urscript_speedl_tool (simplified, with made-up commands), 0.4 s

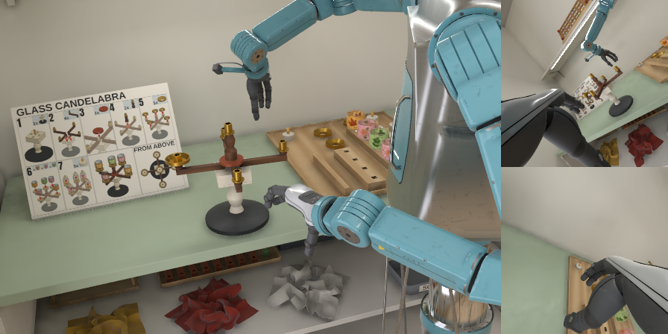R -17 556 1489, 0 100 1, 28 -1 96, 67, tips 15 6 124, 24 88 126, 6 88 125. L 30 590 949, -31 84 44, 49 54 -68, 96, tips 15 12 123, 21 -106 124, 4 -106 125. Base. Camera 763, -3 44 90, 100 8 0

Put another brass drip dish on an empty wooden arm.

right: speedl(in_tool([-0.118, 0.194, 0.085, 0.01, 0.00, 0.69]), a=5)
right: rq_move(76)
right: set_thumb([0.000, 0.000, 0.000])
right: set_index([0.000, 0.000, 0.000])
right: set_middle([0.000, 0.000, 0.000])
left: speedl(in_tool([0.000, 0.000, 0.000, 0.00, 0.00, 0.00]), a=5)
left: rq_move(0)
left: set_thumb([0.000, 0.000, 0.000])
left: set_index([0.000, 0.000, 0.000])
left: set_middle([0.000, 0.000, 0.000])
set_base([0.000, 0.000, 0.000])
